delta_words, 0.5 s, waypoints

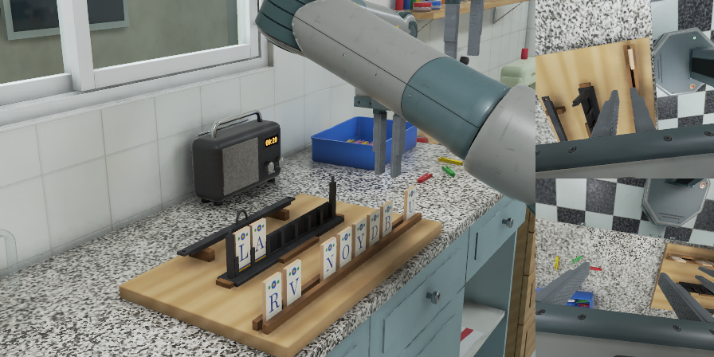R 410 193 1451, 0 100 0, -58 0 -82, 128. L 223 382 1240, 0 100 -1, 81 0 -59, 22. Base. Camera 531, -1 30 95, 100 2 0

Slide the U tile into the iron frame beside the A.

R right 0 L right 52 down 24 away 32 tipaway 0 B500500500
